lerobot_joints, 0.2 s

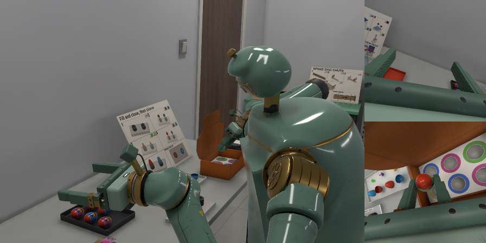R joints 84 145 -100 109 145 -42 -13, 193 -646 119, 61 -7 -79, -52 -79 -33, 32. L joints 35 50 -2 141 54 -65 -124, 553 247 322, 94 -35 -7, -34 -93 13, 110. Torso joints 200. Base. Camera 336 1022 650, 2 -97 -24, -100 -3 2
{"right_j1.pos": 84.2, "right_j2.pos": 145.5, "right_j3.pos": -100.3, "right_j4.pos": 109.5, "right_j5.pos": 145.5, "right_j6.pos": -42.1, "right_j7.pos": -13.4, "right_grip.pos": 29, "left_j1.pos": 35.4, "left_j2.pos": 50.0, "left_j3.pos": -2.1, "left_j4.pos": 140.6, "left_j5.pos": 54.3, "left_j6.pos": -65.4, "left_j7.pos": -123.9, "left_grip.pos": 100, "t1.pos": 200.0, "forward.pos": 0.0, "left.pos": 0.0, "turn_left.pos": 0.0}

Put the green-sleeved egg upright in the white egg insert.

{"right_j1.pos": 85.6, "right_j2.pos": 141.6, "right_j3.pos": -97.7, "right_j4.pos": 99.3, "right_j5.pos": 142.2, "right_j6.pos": -44.1, "right_j7.pos": -21.5, "right_grip.pos": 27, "left_j1.pos": 35.6, "left_j2.pos": 50.0, "left_j3.pos": -2.2, "left_j4.pos": 140.5, "left_j5.pos": 54.4, "left_j6.pos": -65.5, "left_j7.pos": -123.8, "left_grip.pos": 100, "t1.pos": 199.6, "forward.pos": 0.0, "left.pos": 0.1, "turn_left.pos": 0.0}
